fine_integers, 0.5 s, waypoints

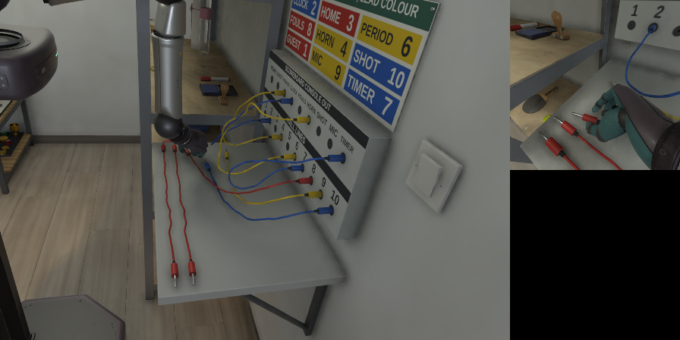R 479 269 23, -15 55 -82, 96 26 0, 12, tips 15 28 124, 15 66 125, 6 44 74, -10 40 66, -22 39 59. Base. Camera 350 -807 607, 28 81 -51, 96 -25 13
47885,26869,2262,-15854,-20754,-4991,1213,1478,2769,12392,1505,6603,12499,636,4361,7430,-977,4028,6576,-2160,3917,5914,0,0,0

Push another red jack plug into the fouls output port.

47801,27092,1295,-15874,-20762,-4998,1145,1451,2989,12460,1490,6477,12501,630,4359,7466,-984,4057,6518,-2142,3926,5910,19,3,-1
